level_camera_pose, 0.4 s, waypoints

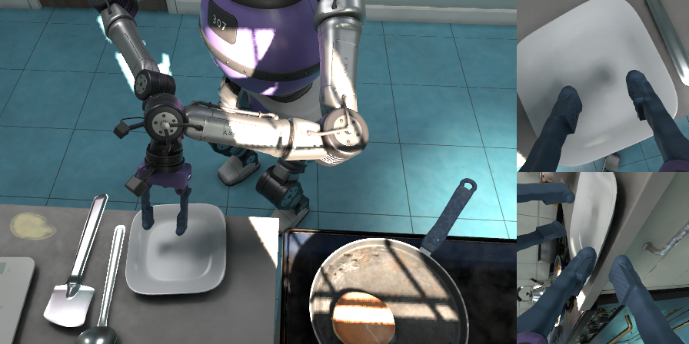R -192 790 520, 18 35 -92, -7 94 34, 16. L -179 759 400, -9 86 -50, -98 0 18, 48. Camera 829, 0 83 56, 100 0 0
R452698380518535408493594534016 L455690350491586450402500518048

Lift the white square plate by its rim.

L437683344493580441401500513048
